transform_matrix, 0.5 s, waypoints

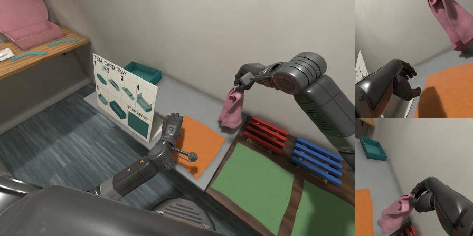R 529 -106 1083, 22 9 -97, 90 37 24, 0, tips 18 46 121, 21 61 126, 4 57 125, -13 53 122, -27 54 110. L 431 103 893, 59 1 -81, -81 -2 -59, 36, tips 15 -21 124, 21 -72 125, 4 -73 125, -12 -73 121, -27 -75 109. Base. Head 14 52. Camera 67 18 1442, 59 15 -79, 24 -97 0
right matrix: -0.380 0.898 0.223 0.529 0.925 0.369 0.091 -0.106 -0.001 0.241 -0.971 1.083; gripper: 0.000; thumb: 0.018 0.046 0.121; index: 0.021 0.061 0.126; middle: 0.004 0.057 0.125; ring: -0.013 0.053 0.122; little: -0.027 0.054 0.110
left matrix: 0.024 -0.810 0.585 0.431 -1.000 -0.020 0.013 0.103 0.002 -0.585 -0.811 0.893; gripper: 0.036; thumb: 0.015 -0.021 0.124; index: 0.021 -0.072 0.125; middle: 0.004 -0.073 0.125; ring: -0.012 -0.073 0.121; little: -0.027 -0.075 0.109
base: 0.000 0.000 0.000
head: 0.245 0.909

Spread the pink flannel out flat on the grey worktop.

right thumb: 0.019 0.070 0.108; index: 0.020 0.039 0.117; middle: 0.005 0.048 0.121; little: -0.028 0.054 0.110
left thumb: 0.015 -0.021 0.125; index: 0.021 -0.073 0.126; ring: -0.012 -0.074 0.121
